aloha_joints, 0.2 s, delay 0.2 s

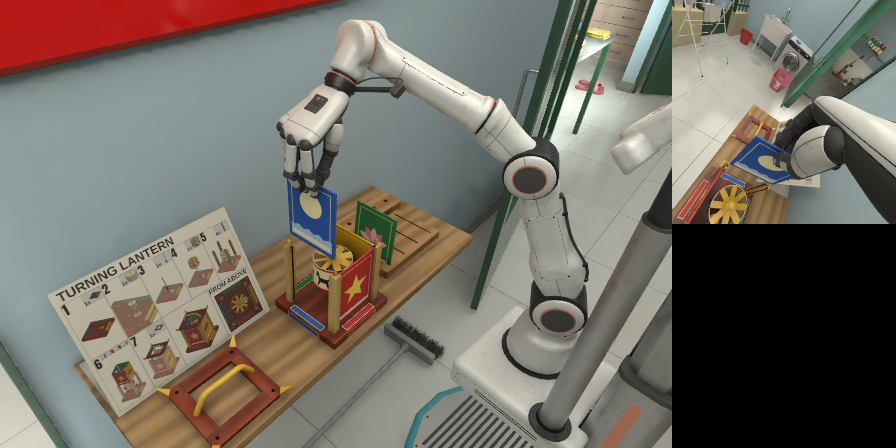R joints -27 18 50 -1 113 -96, 485 382 421, 0 6 -100, -8 100 6, 0, tips 21 55 177, 34 75 178, 9 76 177, -14 61 80, -31 60 72. Torso joints 389. Base. Camera -145 899 948, 58 -54 -61, -66 -75 3
[-0.473, 0.313, 0.872, -0.011, 1.981, -1.684, 0.00, 0.021, 0.055, 0.177, 0.034, 0.075, 0.178, 0.009, 0.076, 0.177, -0.014, 0.061, 0.080, -0.031, 0.060, 0.072, 0.389, 0.000, 0.000, 0.000]

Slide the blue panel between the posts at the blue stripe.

[-0.473, 0.285, 0.942, 0.029, 1.919, -1.679, 0.00, 0.023, 0.070, 0.172, 0.032, 0.067, 0.175, 0.008, 0.071, 0.174, -0.014, 0.062, 0.079, -0.031, 0.060, 0.072, 0.389, 0.000, 0.000, 0.000]
